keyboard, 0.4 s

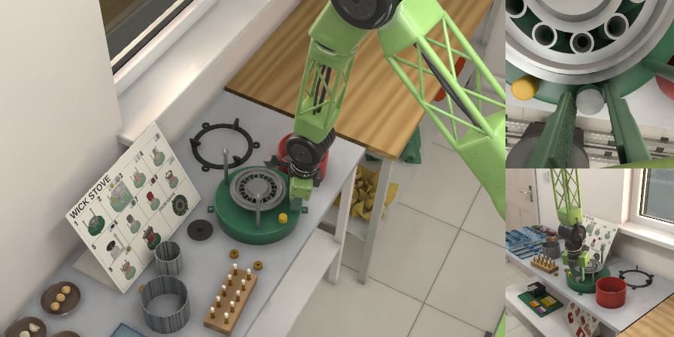R 110 1392 1109, -10 99 7, 8 -7 99, 31. Base. Camera 1445, 0 75 66, 100 0 0

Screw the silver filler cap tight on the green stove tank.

> i1 q7 l1 x14
